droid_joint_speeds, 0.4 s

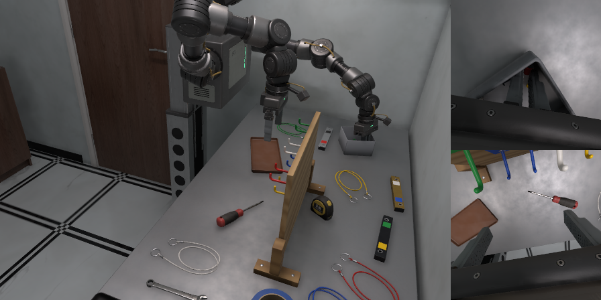R joints -19 135 23 120 -64 34 144, 410 -424 292, 0 0 -100, 0 -100 0, 110. L joints 91 -5 -127 41 -53 23 -62, 707 72 25, 18 -10 -98, -48 -88 0, 9. Torso joints 696. Base. Camera 638 -1408 814, -31 80 -52, 93 38 2

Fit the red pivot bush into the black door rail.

[0.00, 0.00, 0.00, 0.00, 0.00, 0.00, 0.00, 0.00, 0.15, 0.30, 0.14, 0.70, 0.03, -0.27, -0.09, 0.92, 0.000, 0.000, 0.000, 0.000]
